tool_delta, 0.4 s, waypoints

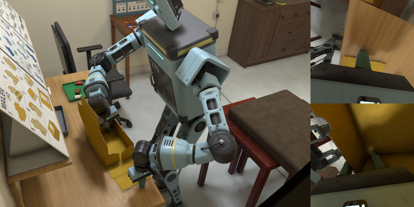R -164 1033 1146, 34 91 25, -84 41 -35, 51. L -8 1051 790, 2 100 0, -85 1 -53, 0. Base. Camera 1883, 3 61 80, 100 -5 0

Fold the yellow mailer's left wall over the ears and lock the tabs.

R498503514510500498500 L481488503502499498500 B501500500
